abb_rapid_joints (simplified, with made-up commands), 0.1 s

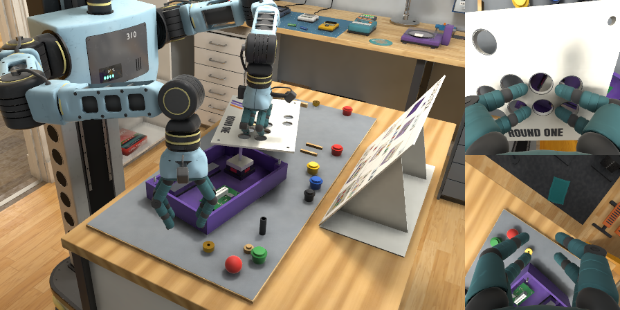R joints 96 35 -86 66 -100 95 -14, 616 -273 149, 14 -14 -98, -72 -69 0, 38, tips 19 -27 131, 19 27 131, -19 27 131, -19 -27 131. L joints 109 29 -105 90 -74 85 -7, 499 105 126, 0 0 -100, 41 -91 -1, 33, tips 18 23 109, 19 -26 111, -19 -24 110, -19 26 110. Torso joints 657. Base. Camera 1082 -743 679, -52 68 -52, 78 63 3
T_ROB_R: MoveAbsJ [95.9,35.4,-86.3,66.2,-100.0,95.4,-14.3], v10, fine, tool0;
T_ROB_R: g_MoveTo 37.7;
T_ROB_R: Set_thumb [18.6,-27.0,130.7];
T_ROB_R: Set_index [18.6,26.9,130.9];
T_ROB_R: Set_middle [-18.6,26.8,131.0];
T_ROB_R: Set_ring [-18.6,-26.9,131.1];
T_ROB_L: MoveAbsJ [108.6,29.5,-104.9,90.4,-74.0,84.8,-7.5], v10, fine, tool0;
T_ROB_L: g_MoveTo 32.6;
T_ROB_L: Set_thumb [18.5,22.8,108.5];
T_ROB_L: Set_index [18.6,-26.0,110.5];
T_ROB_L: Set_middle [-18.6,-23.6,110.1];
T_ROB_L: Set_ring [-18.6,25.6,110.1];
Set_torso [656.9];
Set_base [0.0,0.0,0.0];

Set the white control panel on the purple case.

T_ROB_R: MoveAbsJ [95.9,35.5,-86.2,66.3,-100.0,95.4,-14.3], v10, fine, tool0;
T_ROB_R: g_MoveTo 37.3;
T_ROB_R: Set_ring [-18.6,-26.8,131.1];
T_ROB_L: MoveAbsJ [107.0,19.0,-102.0,84.8,-73.5,85.6,-15.0], v500, fine, tool0;
T_ROB_L: g_MoveTo 17.6;
T_ROB_L: Set_thumb [18.5,10.0,99.9];
T_ROB_L: Set_index [18.6,-2.9,93.5];
T_ROB_L: Set_middle [-18.6,-2.5,94.0];
T_ROB_L: Set_ring [-18.6,2.8,94.3];
Set_base [0.0,0.1,0.0];
